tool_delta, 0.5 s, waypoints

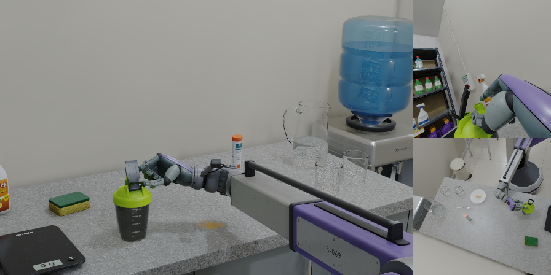R -148 549 1430, -76 21 -62, -63 -49 60, 7, tips 18 27 121, 15 70 123, 6 29 74, -8 26 70, -18 29 63. Camera 695, 1 29 96, 100 -3 0

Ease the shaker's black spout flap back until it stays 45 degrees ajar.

R545496505499496522502t497498500i500500500m500500500r499500499l501501501
